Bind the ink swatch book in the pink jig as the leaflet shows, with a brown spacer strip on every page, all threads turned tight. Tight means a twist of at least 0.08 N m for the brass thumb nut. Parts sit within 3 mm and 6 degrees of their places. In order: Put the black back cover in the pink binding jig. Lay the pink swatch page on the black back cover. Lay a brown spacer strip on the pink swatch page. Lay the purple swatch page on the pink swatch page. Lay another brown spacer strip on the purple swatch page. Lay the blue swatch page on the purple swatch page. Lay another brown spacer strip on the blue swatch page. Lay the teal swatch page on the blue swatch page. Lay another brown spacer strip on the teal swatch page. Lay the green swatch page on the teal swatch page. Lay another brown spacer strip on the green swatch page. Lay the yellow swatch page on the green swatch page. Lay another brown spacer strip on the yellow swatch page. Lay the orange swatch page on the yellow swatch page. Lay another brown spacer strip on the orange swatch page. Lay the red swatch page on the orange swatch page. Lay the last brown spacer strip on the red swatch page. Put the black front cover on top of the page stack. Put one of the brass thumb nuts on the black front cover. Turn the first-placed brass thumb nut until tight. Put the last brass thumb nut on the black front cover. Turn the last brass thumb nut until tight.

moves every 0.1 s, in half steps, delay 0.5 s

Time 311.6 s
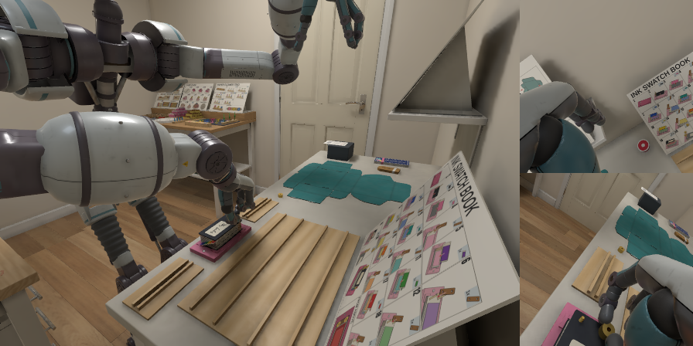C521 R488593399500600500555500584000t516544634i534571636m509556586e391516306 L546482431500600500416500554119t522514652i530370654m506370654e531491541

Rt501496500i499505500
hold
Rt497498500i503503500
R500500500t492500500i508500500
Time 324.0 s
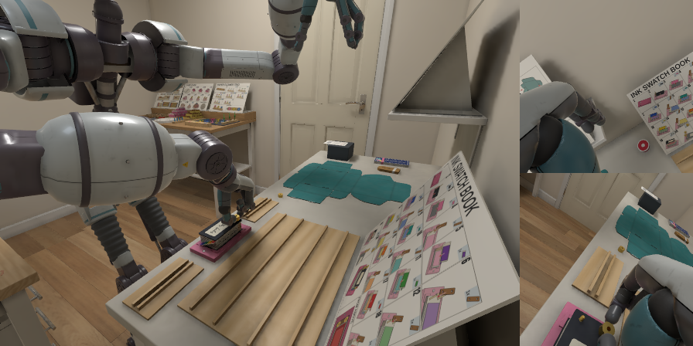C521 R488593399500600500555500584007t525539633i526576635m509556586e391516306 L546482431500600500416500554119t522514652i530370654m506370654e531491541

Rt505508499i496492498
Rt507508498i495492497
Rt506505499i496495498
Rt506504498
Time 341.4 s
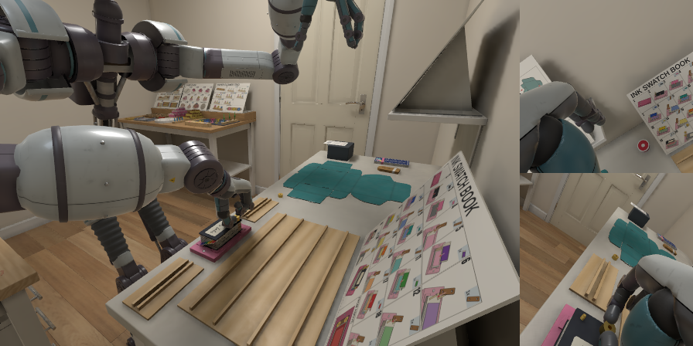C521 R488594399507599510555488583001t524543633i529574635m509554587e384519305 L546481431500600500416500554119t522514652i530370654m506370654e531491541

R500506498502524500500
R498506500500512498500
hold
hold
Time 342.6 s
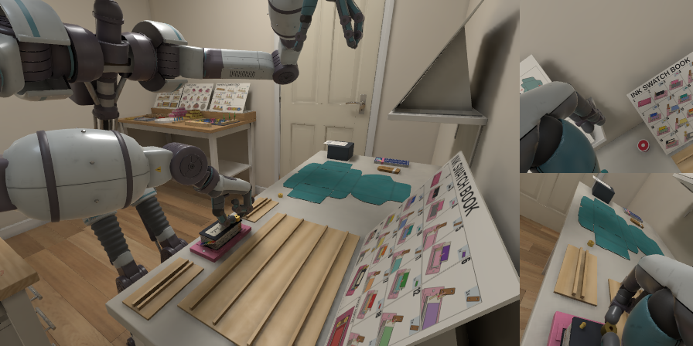C521 R488594399510599507576488563002t522542632i527574635m509556579e378523305 L546481431500600500416500554119t522514652i530370654m506370654e531491541

R504500502500460500500t500497500
R504498502500462500500t501499501m500500504
R500500502500476500500t502500501m500500507e522486502
hold
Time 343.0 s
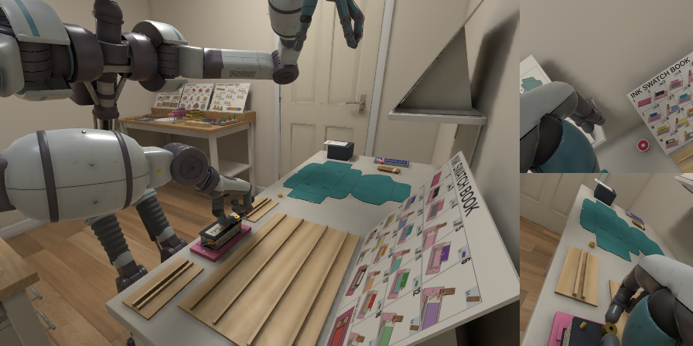C521 R488594399510599508576488564004t521541632i527576635m509555580e379523305 L546481431500600500416500554119t522514652i530370654m506370654e531491541

R500500500m500500505
hold
Rt501501500i500499500m500500506
Rt501504500i501495500
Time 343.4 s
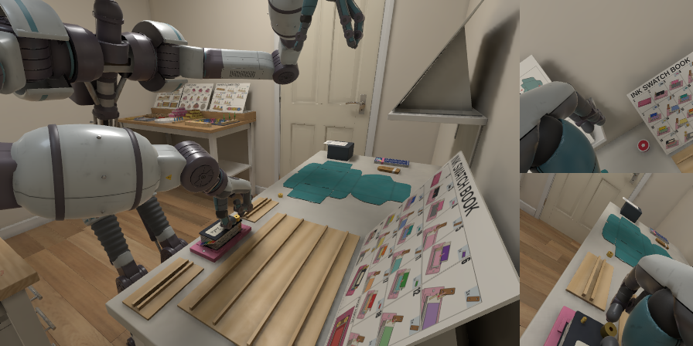C521 R488594399508599509557488581009t522538632i526579635m509554580e384518305 L547481431500600500416500554119t522514652i530370654m506370654e531491541

hold
Rt501504500i501495500
Rt500498500i500498500
Rt501503498i501495497m500500499
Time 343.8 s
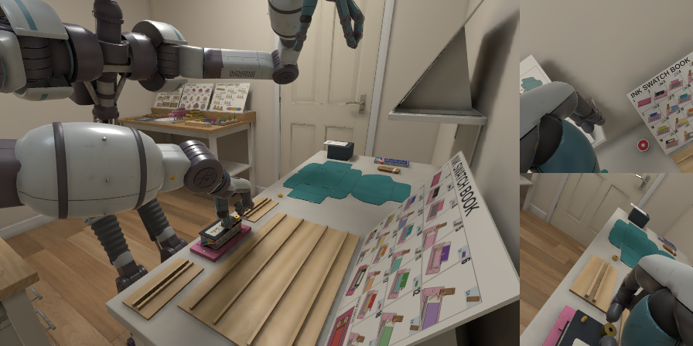C521 R488594400507599510554488583008t523538633i526579635m509554588e386517305 L546481431500600500416500554119t522514652i530370654m506370654e531491541

Rt502509495i502490494m500500496
Rt502516493i503486492
Rm500500496
Rt502516493i502486493m500500496
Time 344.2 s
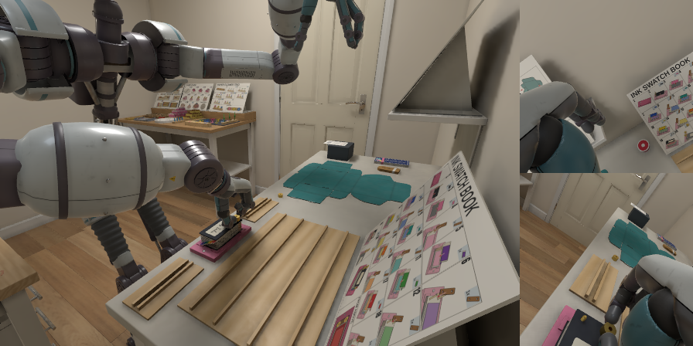C521 R488594400507599510554488583004t524540633i527574636m509554593e386517305 L546481431500600500416500554119t522514652i530370654m506370654e531491541

Rm500500496
Rm500500496
R500500500m500500496
hold
R500502498m500500496
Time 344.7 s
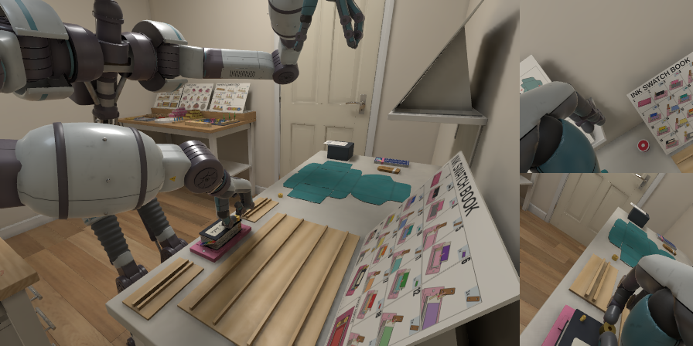C521 R488594399507599510554488583001t525542632i529573634m509554588e386517305 L546481431500600500416500554119t522514652i530370654m506370654e531491541

R498504498500502500500
R498506498500504500500
R498508498500512502500m500501499
R498508498500522500500
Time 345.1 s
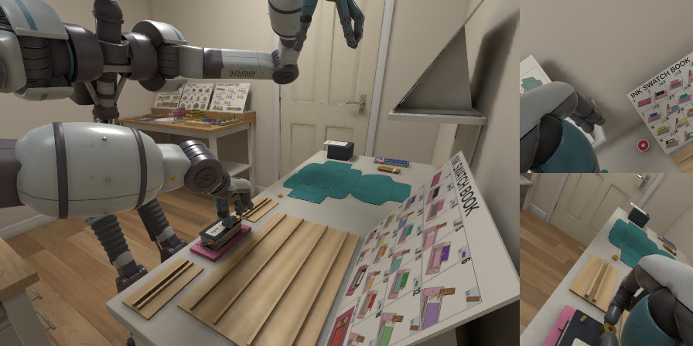C521 R488594400507599510554488583001t524542633i527573635m509555583e386517305 L546481431500600500416500554119t522514652i530370654m506370654e531491541

R498506498500528500500
R496506498500530500500
R498506498502530500500
R498506498502528500500
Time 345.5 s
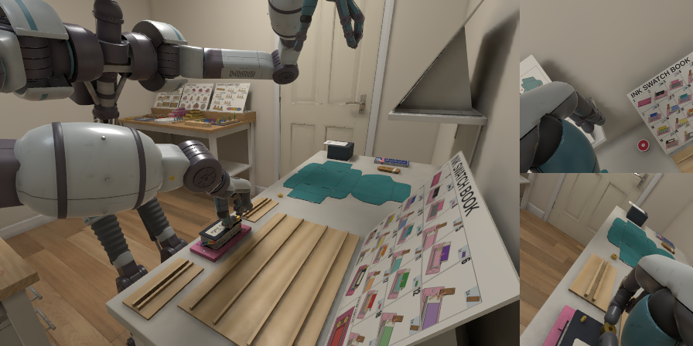C521 R488594399507599509556488582001t524542632i527573635m509555579e385517305 L546481431500600500416500554119t522514652i530370654m506370654e531491541

R498506498500518500500
hold
hold
R498506498500502500500
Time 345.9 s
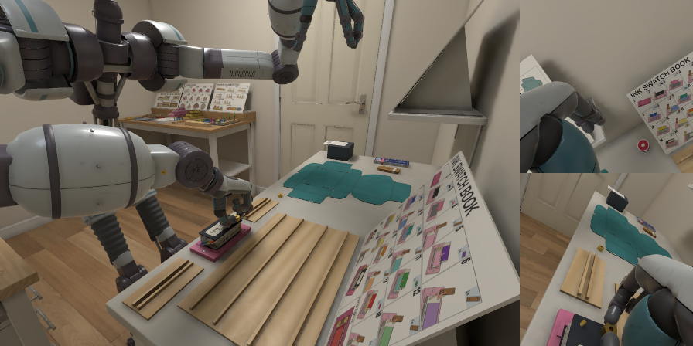C521 R488594399509599508571488569002t522542632i527573635m509556579e382519304 L546482431500600500416500554119t522514652i530370654m506370654e531491541

hold
hold
R500504498500498500500t505512495i502488494
R502504500500494500500t502505498i501495498
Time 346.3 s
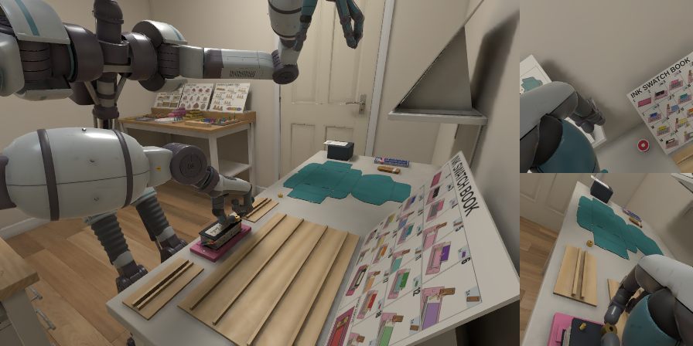C521 R488594399509599507578488562002t521542632i527573635m509556579e379522305 L546481431500600500416500554119t522514652i530370654m506370654e531491541

R502502500t500499500i499500500
R500502500500498500500i499501500
R500498500i500501500
R500494500t500499500i501501500
R500482500t500497500i500503500e502486496
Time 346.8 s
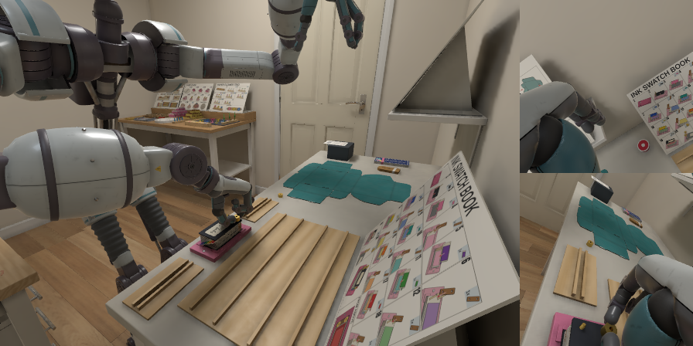C521 R488594399510599507577488563002t522542632i528573635m509556579e379522305 L546482431500600500416500554119t522514652i530370654m506370654e531491541

R500468502t501492502i499507500m500499503e506480495
R509460513500496500500t501490501i498510500m500500507e520480498
R517462530498492502500t502493501m500500507e541486504
R534474555496490502500m500500508e572496515
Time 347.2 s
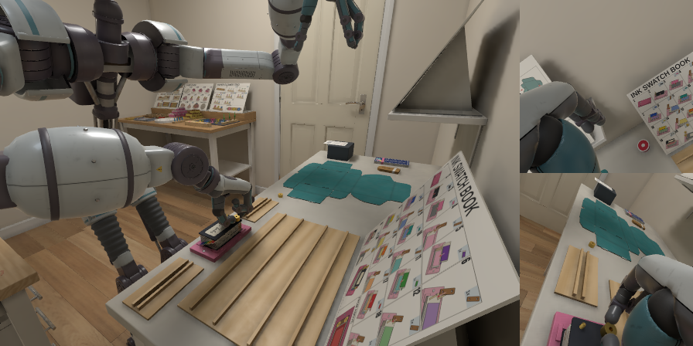C521 R488594399509599507576488564004t522541633i527575635m509556579e379521305 L546481431500600500416500554119t522514652i530370654m506370654e531491541

R545486574496488502500t501499500m500500507e595504527
R553496587496486504500m500499506
R557496589496484502500
R555498591496484502500
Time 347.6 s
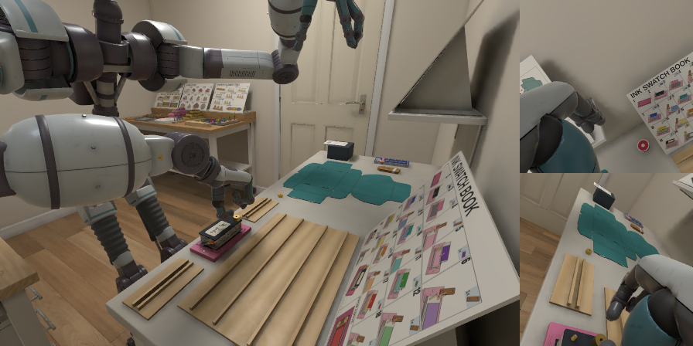C521 R489587401509599507575488565016t522532634i526583635m509555584e381518304 L546481431500600500416500554119t522514652i530370654m506370654e531491541

R553500591496486502500e606504558
R553500591496486502500e603500562
R555500591498486502500e597500565
R555504589498486502500e591502569
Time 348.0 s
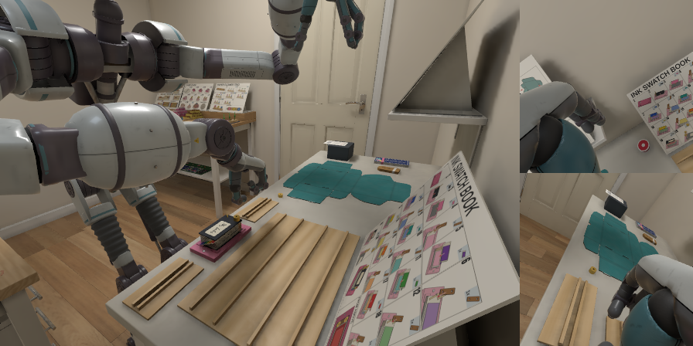C521 R499584417506600505569492572019t524531634i526585635m509554592e399519309 L547481431500600500416500554119t522514652i530370654m506370654e531491541

R553510585496486500500e583504572
R546520576496486500500e569508570
R536532563498488500500e554516561
R526540544498490500500
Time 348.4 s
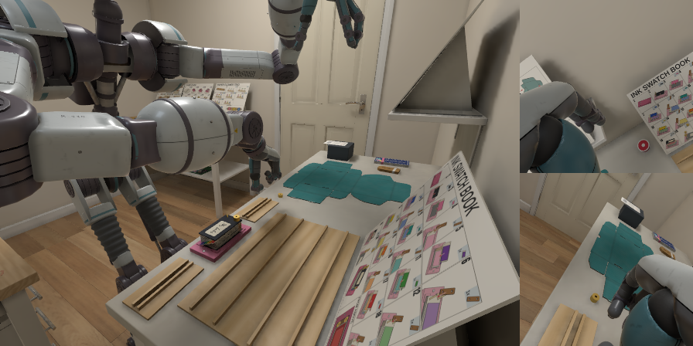C521 R510584435503600503561496579019t524531634i526585635m509554593e422520321 L546481431500600500416500554119t522514652i530370654m506370654e531491541

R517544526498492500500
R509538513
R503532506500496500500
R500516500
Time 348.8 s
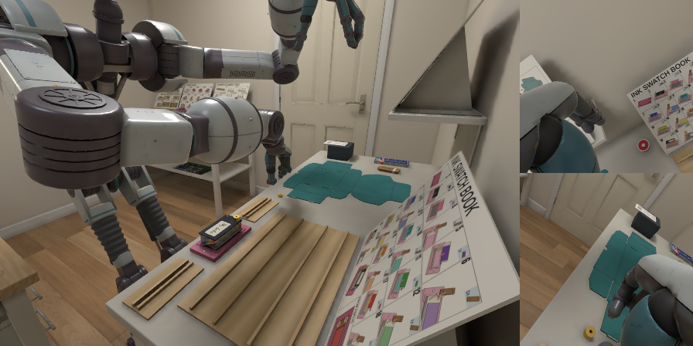C521 R521588452501600501552499585019t524531634i526585635m509554593e440520337 L547481431500600500416500554119t522514652i530370654m506370654e531491541

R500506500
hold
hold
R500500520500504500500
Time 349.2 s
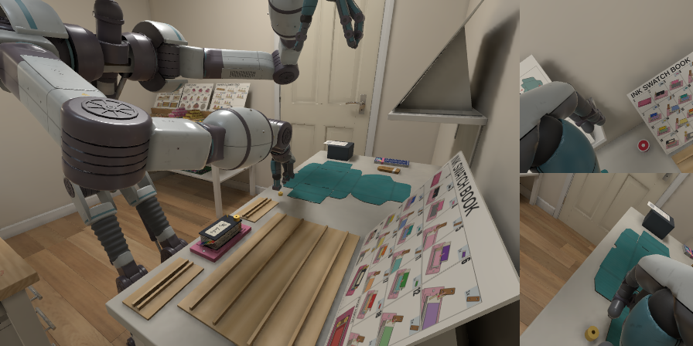C521 R524596458500600500548500588019t524531634i526585635m509554593e446525345 L547481431500600500416500554119t522514652i530370654m506370654e531491541

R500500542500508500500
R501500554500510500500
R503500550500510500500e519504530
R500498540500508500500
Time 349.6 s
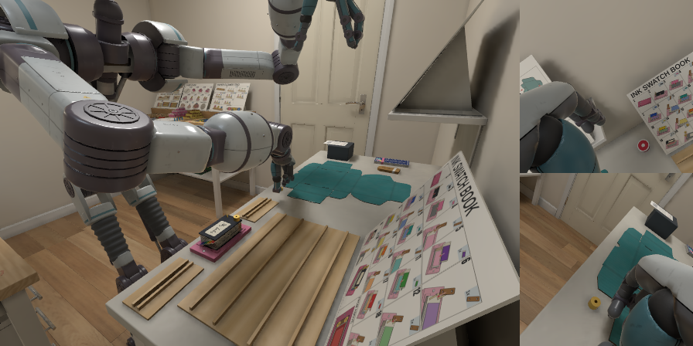C521 R524598458500600500547500588019t524531634i526585635m509554593e446526345 L546481431500600500416500554119t522514652i530370654m506370654e531491541

R501498526500506498500
R499500514
hold
hold
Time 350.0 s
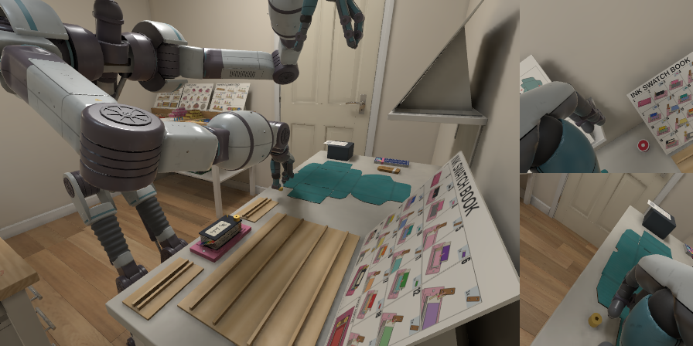C521 R524598466500600500552500586019t524531634i526585635m509554593e449527350 L546481431500600500416500554119t522514652i530370654m506370654e531491541

hold
R500514500
R502526500
R500530500
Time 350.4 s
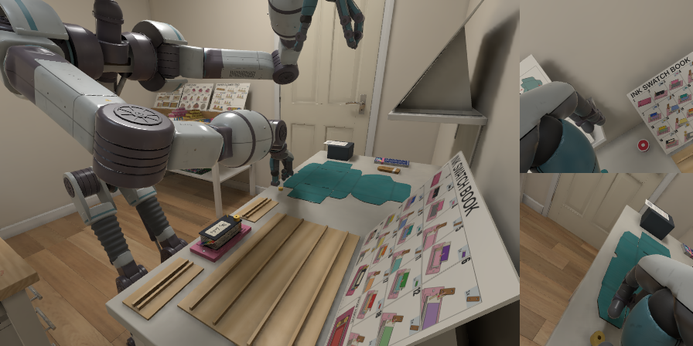C521 R524598471500600500555500584019t524531634i526585635m509554593e451528354 L546482431500600500416500554119t522514652i530370654m506370654e531491541

R500522500
R500518500
R500514500
R500512500
R500508500
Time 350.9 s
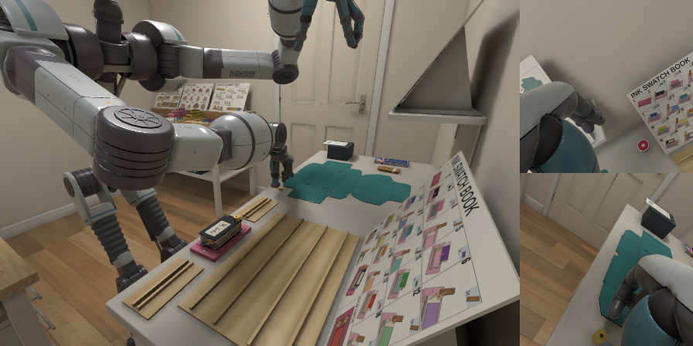C521 R525600471500600500555500584019t524531634i526585635m509554593e451530354 L546482431500600500416500554119t522514652i530370654m506370654e531491541

hold
hold
R500504500
R500506500
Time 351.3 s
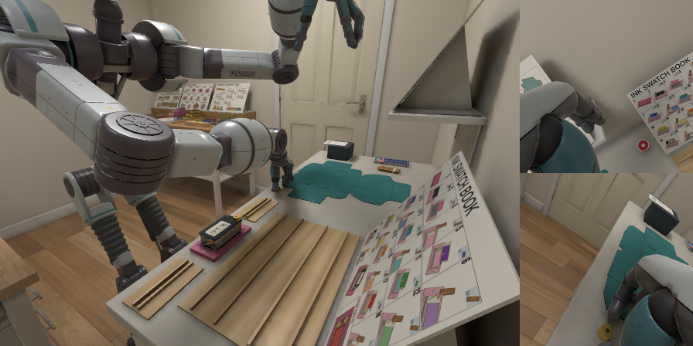C521 R525604471500600500555500584019t524531634i526585635m509554593e450532355 L546481431500600500416500554119t522514652i530370654m506370654e531491541

hold
hold
Rt500504500i500497501
Rt500505500i500496501
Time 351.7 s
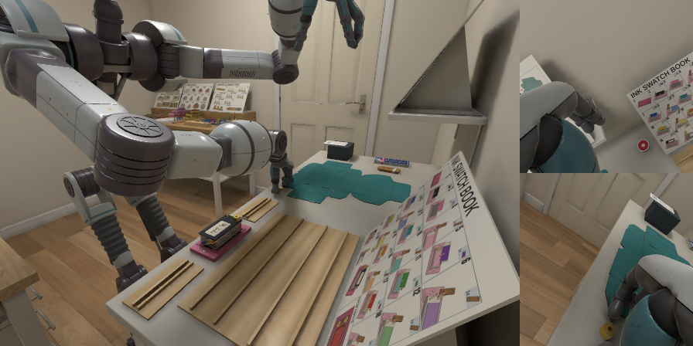C521 R525605471500600500555500584019t524531634i526585635m509554593e450533355 L546481431500600500416500554119t522514652i530370654m506370654e531491541

Ri500495500
Ri501495500
Rt501502499i501495500
Rt500502500i500496501
Rt500502500i500496501
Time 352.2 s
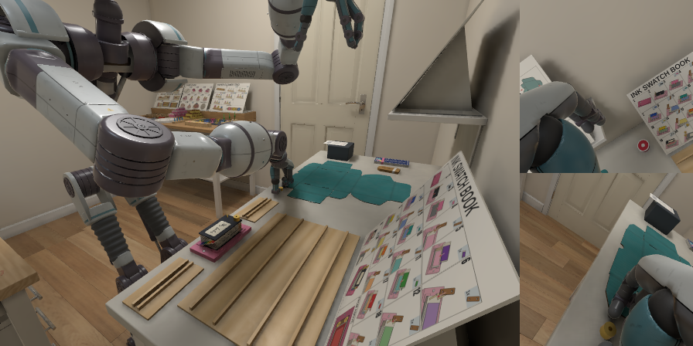C521 R525606471501600500555500584016t524532634i526584635m509554593e450533355 L546482431500600500416500554119t522514652i530370654m506370654e531491541

Rt500503500i500496500
Rt500503500i500495500
Rt500504500i500495500
Rt500500499i500501500
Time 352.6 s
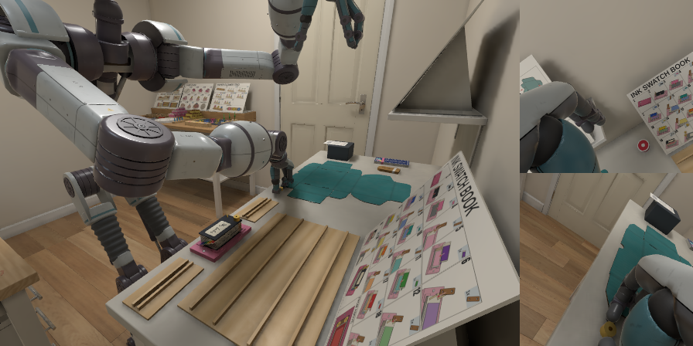C521 R525606471500600500555500584009t524536633i527578635m509554593e450533355 L546482431500600500416500554119t522514652i530370654m506370654e531491541

Rt500501498i500499499m500500499
Rt501504498i501497498m500500496
R500502500t501505498i501496498
Rm500500496
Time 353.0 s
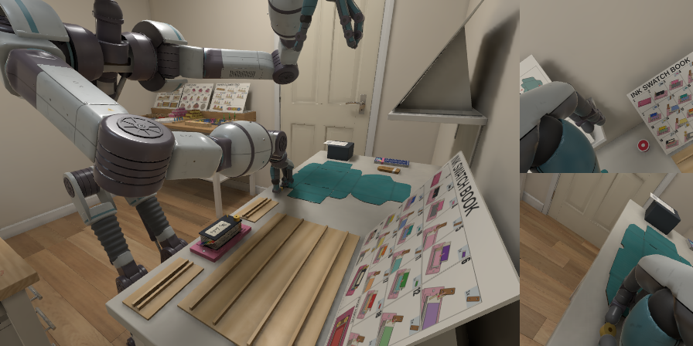C521 R525606471500600500555500584004t524539634i527573635m509554593e450533355 L546481431500600500416500554119t522514652i530370654m506370654e531491541

Rt501505499i501495499m500500496
Rm500500496
Rm500500496
Rm500500496
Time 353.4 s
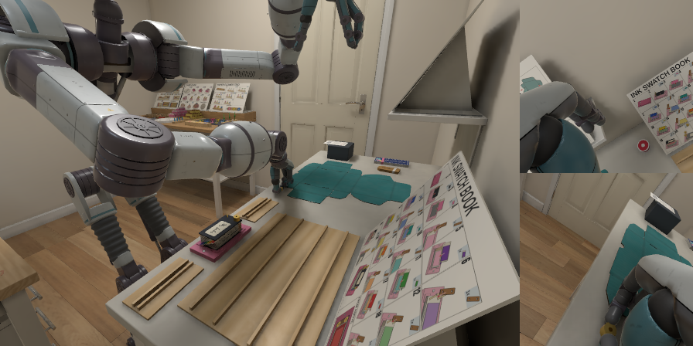C521 R525606471500600500555500584003t524540632i527572634m509554590e450533355 L546482431500600500416500554119t522514652i530370654m506370654e531491541

hold
Rm500500496
hold
R500500500
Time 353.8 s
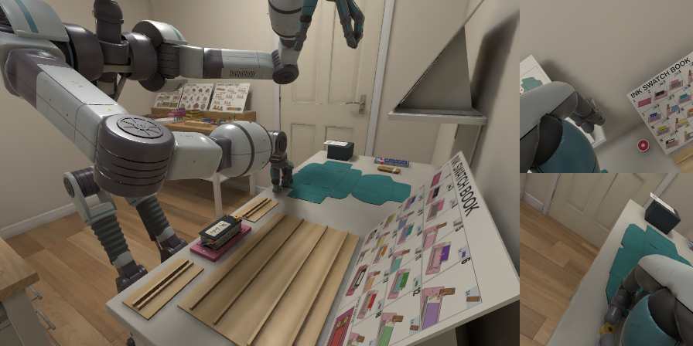C521 R525606471500600500555500584002t524540633i528572635m509554585e450533355 L546481431500600500416500554119t522514652i530370654m506370654e531491541

R500498500m500502498
R500494500
R500490500
R500474498
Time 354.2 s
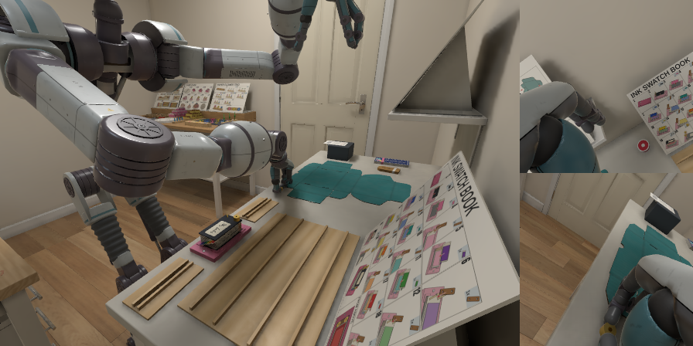C521 R525606471500600500555500584002t524540633i528572635m509554581e450533355 L546481431500600500416500554119t522514652i530370654m506370654e531491541

R498454496e507470489
R493434489e506458477
R486420475500500502500e496454464
R473426452e479458446
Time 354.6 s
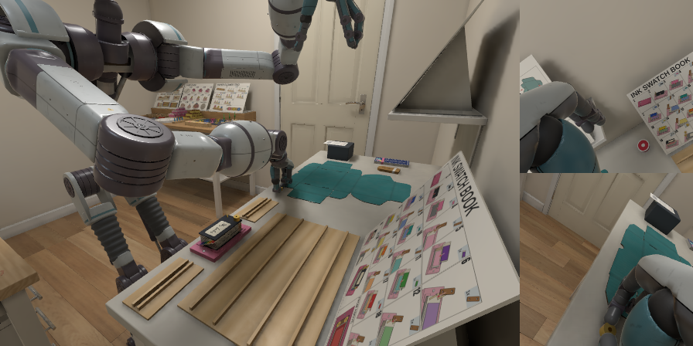C521 R525605471500600500555500584003t524540633i528572635m509556578e450533355 L547482431500600500416500554119t522514652i530370654m506370654e531491541

R459446430e459464430
R449472415e442476421
R445490409e432486420
R444498405e426488423
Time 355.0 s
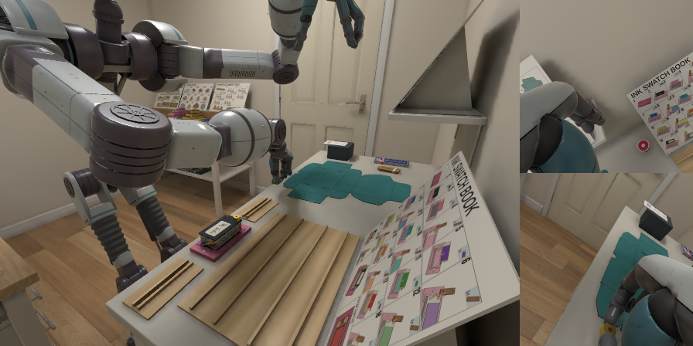C521 R524594469501600500555500584003t524540633i528572635m509556578e451527353 L547482431500600500416500554119t522514652i530370654m506370654e531491541

R444502405e420488425
R444500405e417484430
R445500407e413482434
R444502405e412482438
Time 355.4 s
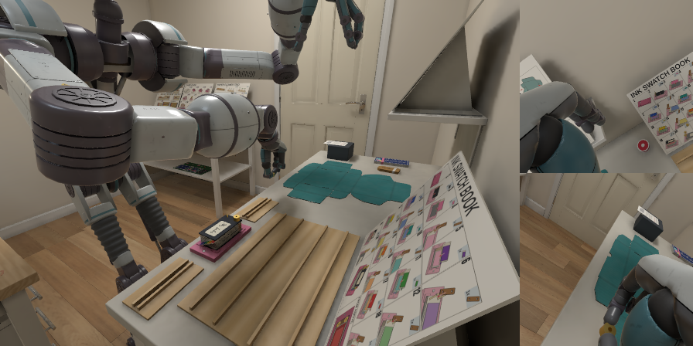C521 R515584455501600500555500584003t524540633i528572635m509556578e443520339 L546482431500600500416500554119t522514652i530370654m506370654e531491541

R444502405e408482443
R447504409e409482449
R450502417e413480456
R457506426e424484465
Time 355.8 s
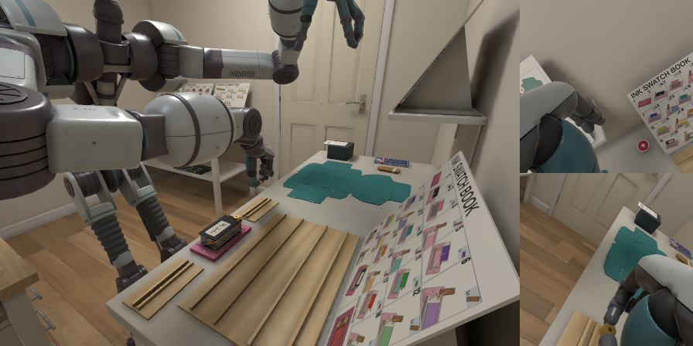C521 R503584435501600500555500584003t524540633i528572635m509556578e426517323 L547481431500600499416500554119t522514652i530370654m506370654e531491541

R464510439e435490472
R474518456e454498482
R483522474
R493520487
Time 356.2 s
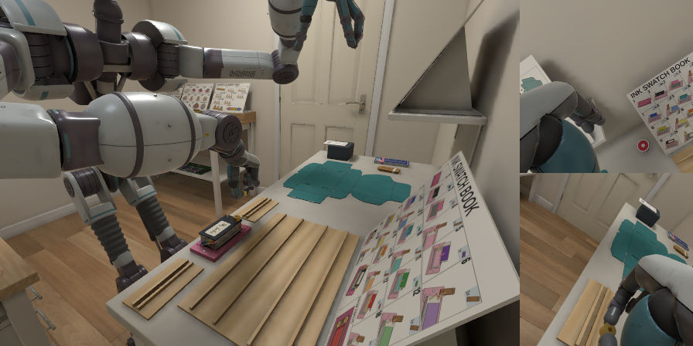C521 R491584416501600500555500584003t524540633i528572635m509556578e406514311 L546481431500600499416500554119t522514652i530370654m506370654e531491541

R497512494
R500506498
hold
hold
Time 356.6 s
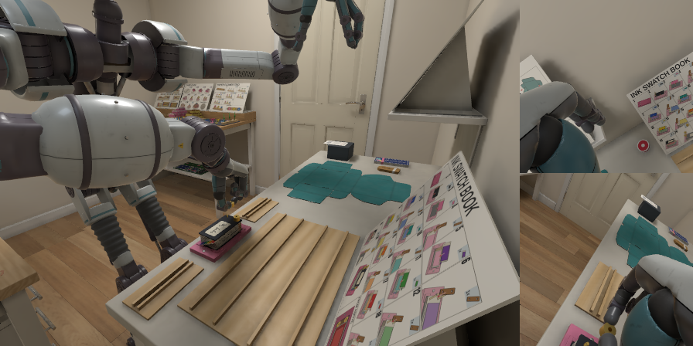C521 R484587404500600500555500584003t524540633i528572635m509556578e392512305 L546481431500600500416500554119t522514652i530370654m506370654e531491541

hold
R498500500
R494504503
R492506503500502498500
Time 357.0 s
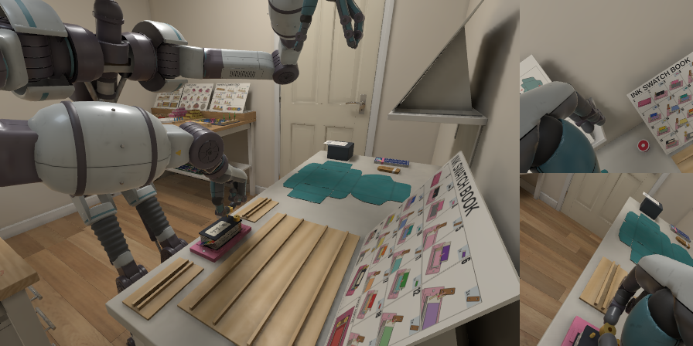C521 R484589403500600500555500584003t524540633i528572635m509556578e391513305 L546481431500600500416500554119t522514652i530370654m506370654e531491541

R492508503
R492508503
R492508503
R496508502
R498508500
R500508500
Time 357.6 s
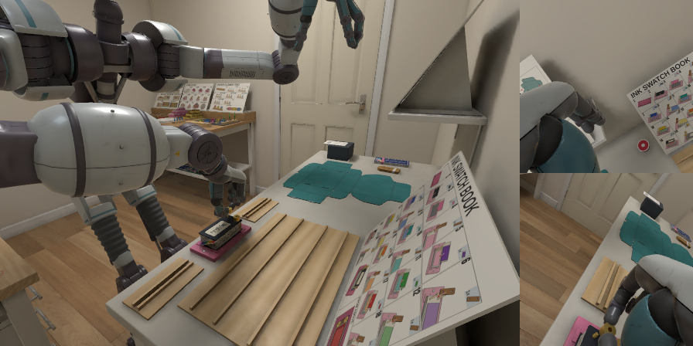C521 R483590403500600500555500583003t524540633i528572635m509556578e390513305 L547482431500600500416500554119t522514652i530370654m506370654e531491541

R500506500
R500506500
hold
R500504500
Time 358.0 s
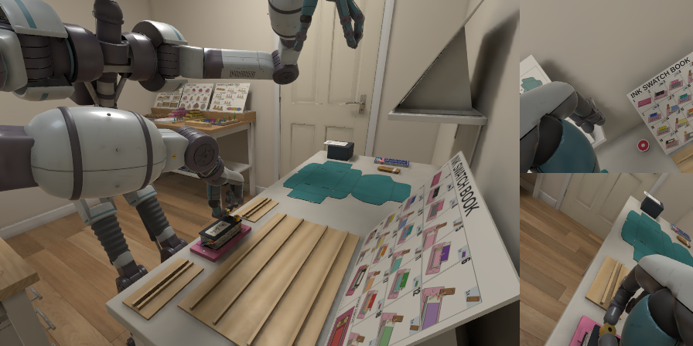C521 R481592404501600500555500583003t524540633i528572635m509556578e389514305 L546481431500600500416500554119t522514652i530370654m506370654e531491541

hold
hold
hold
Rt501502499i500497499
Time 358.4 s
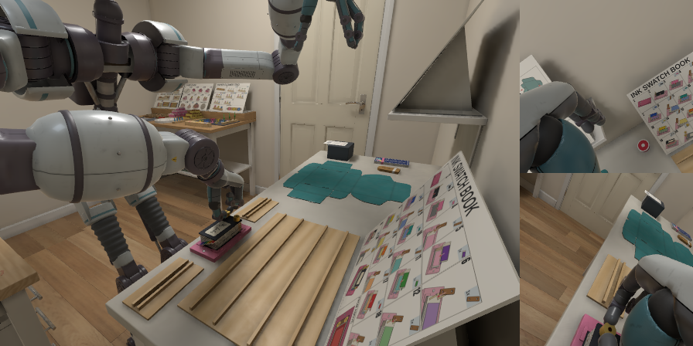C521 R481593404500600500555500583003t524540633i528572635m509556578e389515305 L546481431500600500416500554119t522514652i530370654m506370654e531491541

Rt500499500i500499500
Ri500501500
hold
Rt500499500i500501500
Ri500502500
Rt500497500i500503500
hold
Rt500499500i499503500m500499504
Rt500502500m500498509
R500498500m500498509
R500496500m500499509
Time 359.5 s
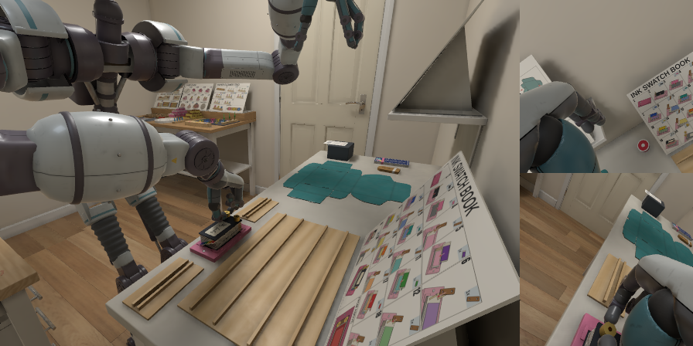C521 R481593404500600500555500583006t524538633i527574635m509556578e389515305 L546482431500600500416500554119t522514652i530370654m506370654e531491541

Rm500500506
hold
hold
Rt500503500i500497500m500500501
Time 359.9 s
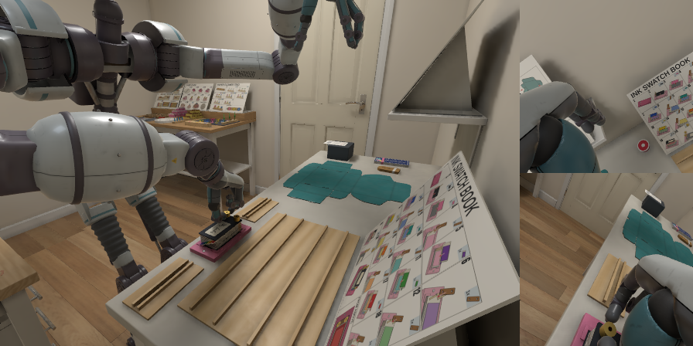C521 R481594404500600500555500583009t524537633i527577635m509555582e389515305 L546481431500600500416500554119t522514652i530370654m506370654e531491541

Rt500505500i500495500
Rt500501500
Rt500498500i501495500
Rt500500499i500499499
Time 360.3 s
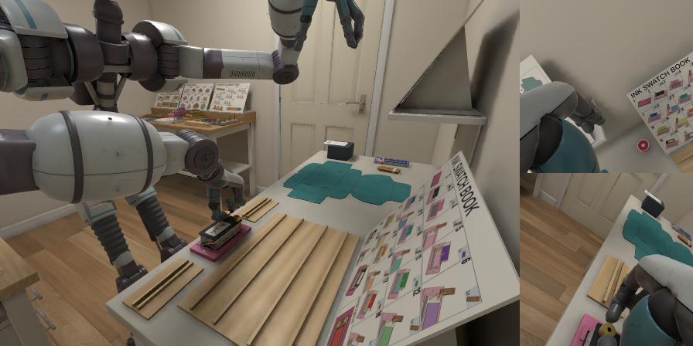C521 R481593404500600500555500583007t524538633i527578635m509554592e389515305 L546481431500600500416500554119t522514652i530370654m506370654e531491541

Rt501504498i501498498m500500498
Rt501507498i501497498m500499496
Ri501496498
Ri500495498m500500496
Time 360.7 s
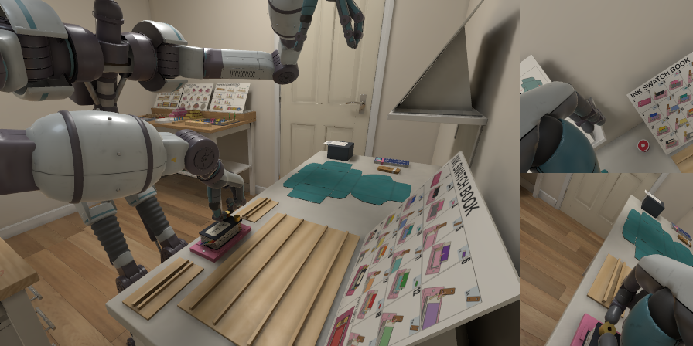C521 R481593404501600500555500583004t524540633i527574636m509554592e389515305 L546481431500600500416500554119t522514652i530370654m506370654e531491541

Rt500505498m500500496
Rm500500496
Ri501495498m500500496
Rm500500496
hold
